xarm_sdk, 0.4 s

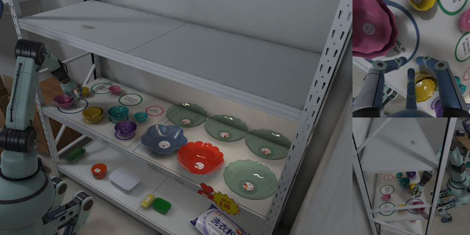R 504 230 91, 37 -4 -93, 38 -90 19, 24, tips 0 -20 146, 17 10 146, -17 10 146. Base. Camera -516 -1087 1070, 70 42 -58, 53 -85 4
arm.set_servo_cartesian([504.2, 230.0, 91.5, 168.4, -18.9, 26.8])
arm.set_gripper_position(141)
arm.move_thumb(0.0, -19.5, 146.1)
arm.move_index(17.0, 10.2, 146.2)
arm.move_middle(-17.4, 9.8, 146.4)
base.move(0.0, 0.0, 0.0)

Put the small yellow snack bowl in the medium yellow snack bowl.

arm.set_servo_cartesian([560.8, 302.4, 82.7, 169.5, -18.2, 35.8])
arm.set_gripper_position(144)
arm.move_thumb(0.0, -19.7, 146.2)
arm.move_index(17.3, 10.4, 146.4)
arm.move_middle(-17.7, 10.0, 146.5)
base.move(-0.1, 0.1, 0.0)
